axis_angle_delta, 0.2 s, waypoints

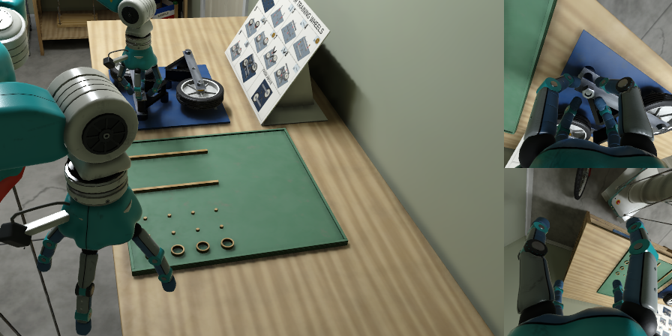R 460 -210 1175, -1 0 -100, -7 100 0, 126, tips 0 -73 123, 72 0 123, 0 72 123, -72 0 123. L 213 560 940, 0 0 -100, -97 -23 0, 33, tips 0 23 123, 24 0 123, 0 -23 123, -23 0 123. Base. Camera 666 -617 1677, -10 79 -61, 98 19 9

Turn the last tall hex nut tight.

right position: 0.0 0.0 0.0
left position: 0.0 0.0 0.1; rotation: 0.00 0.00 1.00 11.0; thumb: 0.0 0.0 0.0; index: 0.0 0.0 0.0; middle: 0.0 0.0 0.0; ring: 0.0 0.0 0.0
base: 0.0 0.0 0.0
